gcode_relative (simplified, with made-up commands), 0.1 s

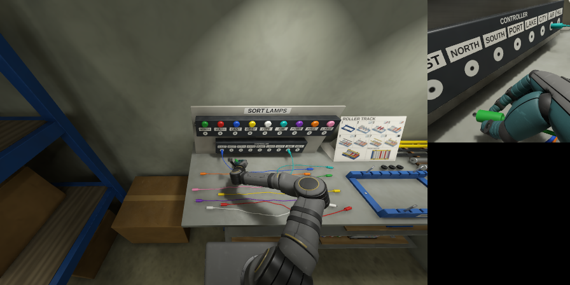R 625 7 47, 75 31 -59, 38 -92 0, 5, tips 13 26 104, 14 48 105, 5 38 53. Base. Head 0 42. Camera 24 158 742, 75 0 -66, 0 -100 0

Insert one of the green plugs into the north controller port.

G91 G1 X-3.3 Y-4.4 Z7.1 A0.0 B0.4 C-3.5 S0.0
